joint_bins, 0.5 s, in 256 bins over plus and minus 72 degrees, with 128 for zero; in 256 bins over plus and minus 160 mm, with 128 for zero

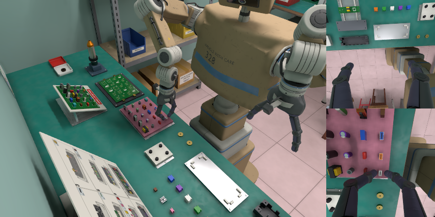R joints 120 -5 -129 108 -44 15 19, 329 -74 38, 0 0 -100, -100 -1 0, 16, tips 0 -16 146, 0 16 146. L joints 170 46 -133 123 -84 50 -120, 274 352 291, 0 0 -100, 0 -100 0, 126, tips 0 75 146, 0 -74 147. Torso joints 425. Base. Camera 785 528 787, -43 -59 -68, -81 59 0

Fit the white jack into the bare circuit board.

127 127 127 127 128 128 128 32 128 128 128 128 128 128 128 128 128 128 128 128 128 255 128 128 128 128 128 128 128 128 128 128
